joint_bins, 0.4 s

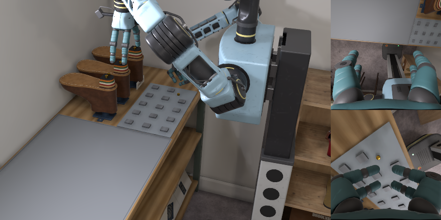R joints 36 93 -64 114 -100 63 59, 348 -425 71, 1 0 -100, -83 56 0, 20, tips 19 -18 109, 19 18 109, -19 18 109, -19 -18 109. L joints 149 33 -116 94 -42 99 -37, 403 138 485, 0 0 -100, 0 -100 0, 112, tips 19 66 131, 19 -66 131, -19 -66 131, -19 66 131. Torso joints 714. Base. Camera -43 1357 1088, 21 -82 -54, -97 -26 2

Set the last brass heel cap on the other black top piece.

116 124 118 111 125 106 117 47 128 128 128 128 128 128 128 128 128 128 128 128 128 128 128 128 128 128 128 255 128 128 128 128 128 128 128 128 128 128 128 128 128 128 128 128
